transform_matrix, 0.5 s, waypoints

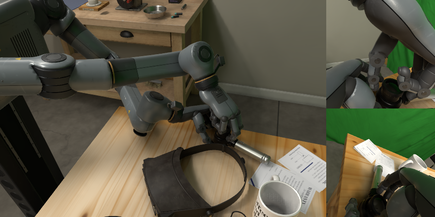R 703 104 50, -1 0 -100, 82 -57 -1, 50, tips 17 13 124, 27 80 125, 6 80 125, -13 40 66. L 691 114 17, 73 -23 -64, -35 -94 -6, 54, tips 17 4 123, 27 -89 125, 6 -44 71, -13 -40 64. Camera 762 -459 587, -31 71 -63, 94 35 -6
right matrix: 0.570 0.822 -0.008 0.703 0.822 -0.570 0.001 0.104 -0.004 -0.007 -1.000 0.050; gripper: 0.050; thumb: 0.017 0.013 0.124; index: 0.027 0.080 0.125; middle: 0.006 0.080 0.125; ring: -0.013 0.040 0.066
left matrix: 0.585 -0.347 0.733 0.691 -0.267 -0.936 -0.231 0.114 0.766 -0.061 -0.640 0.017; gripper: 0.054; thumb: 0.017 0.004 0.123; index: 0.027 -0.089 0.125; middle: 0.006 -0.044 0.071; ring: -0.013 -0.040 0.064

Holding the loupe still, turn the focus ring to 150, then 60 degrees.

right matrix: 0.570 0.822 -0.008 0.703 0.822 -0.570 0.001 0.104 -0.004 -0.007 -1.000 0.083; gripper: 0.059; thumb: 0.017 0.006 0.124; index: 0.027 0.087 0.125; middle: 0.006 0.087 0.125
left matrix: 0.584 -0.348 0.733 0.685 -0.267 -0.936 -0.231 0.116 0.766 -0.061 -0.639 0.022; gripper: 0.048; thumb: 0.017 -0.003 0.123; index: 0.027 -0.090 0.125; middle: 0.006 -0.044 0.075; ring: -0.013 -0.040 0.067
